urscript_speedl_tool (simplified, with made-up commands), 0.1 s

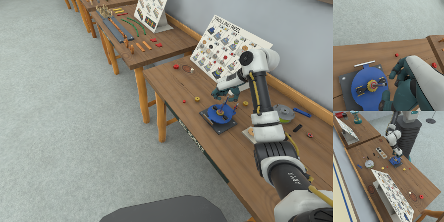R 256 510 486, 17 98 -2, -92 17 34, 16, tips 17 25 107, 17 68 108, 7 44 71, -10 40 62, -22 40 55. Base. Camera 1483, 0 77 64, 100 0 0

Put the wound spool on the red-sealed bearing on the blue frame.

speedl(in_tool([-0.100, 0.018, -0.003, 0.00, 0.00, 0.00]), a=5)
rq_move(213)
set_thumb([0.000, 0.000, 0.000])
set_index([0.000, 0.000, 0.000])
set_middle([0.000, 0.000, 0.000])
set_ring([0.003, -0.001, 0.010])
set_little([0.000, 0.000, 0.000])
set_base([0.000, 0.000, 0.00])
